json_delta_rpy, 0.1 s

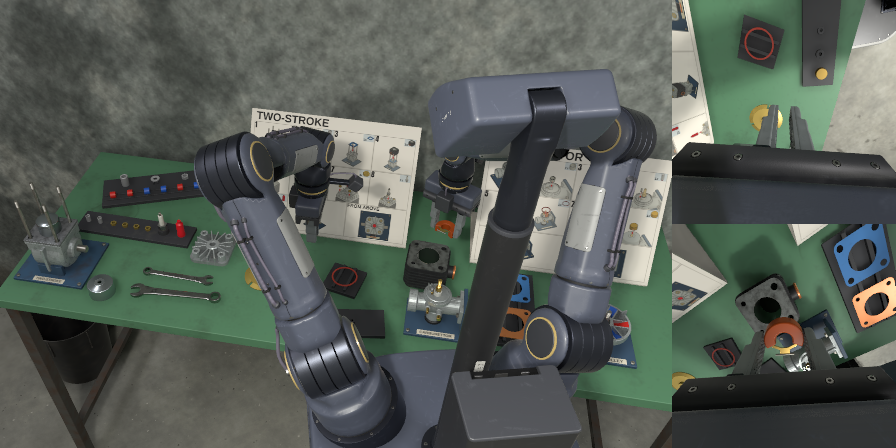R 449 -97 183, 0 0 -100, -67 -75 0, 46. L 431 197 202, 0 0 -100, -96 27 0, 13. Base. Camera -546 266 1137, 73 -9 -68, -10 -99 2

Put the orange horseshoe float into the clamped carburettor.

{"right": {"position": {"x": -22.1, "y": 6.9, "z": 3.4}, "rotation": {"roll": -0.2, "pitch": 0.0, "yaw": -10.9}, "grip": 0.40}}
